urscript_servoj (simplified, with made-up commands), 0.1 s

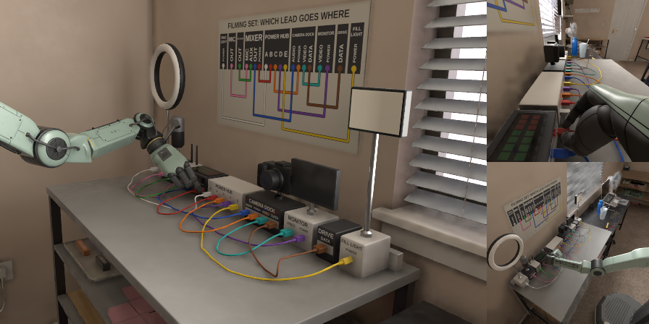R joints -32 50 50 -49 -96 132, 787 222 844, 56 -5 -83, -9 -100 0, 0, tips 16 46 147, 23 70 150, 8 54 76, -14 52 68. Torso joints 524. Base. Camera 332 -1006 1217, 44 87 -22, 89 -45 3
servoj([-0.5551, 0.8644, 0.8675, -0.8523, -1.6787, 2.2982])
rq_move(255)
set_thumb([0.016, 0.046, 0.147])
set_index([0.023, 0.070, 0.150])
set_middle([0.008, 0.054, 0.076])
set_ring([-0.014, 0.052, 0.068])
set_torso([0.524])
set_base([0.000, 0.000, 0.0000])

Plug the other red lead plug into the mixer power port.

servoj([-0.5530, 0.8982, 0.8000, -0.8459, -1.6662, 2.3353])
rq_move(254)
set_thumb([0.025, 0.070, 0.137])
set_index([0.027, 0.042, 0.137])
set_middle([0.008, 0.054, 0.075])
